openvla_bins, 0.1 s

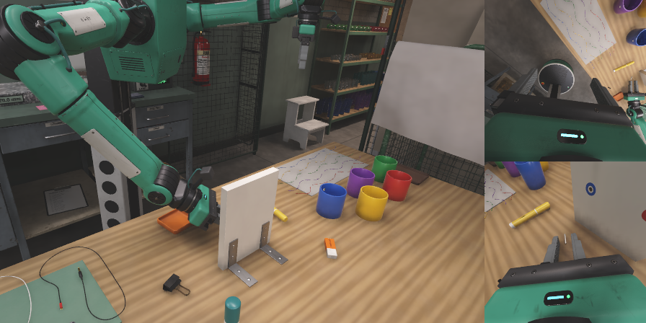R -16 155 790, 81 49 33, 10 44 -89, 24. L 204 -339 1081, -7 90 43, -13 42 -90, 110. Camera 507, 7 -90 -43

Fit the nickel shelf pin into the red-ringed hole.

129 130 129 128 129 128 56 128 128 128 128 128 128 255
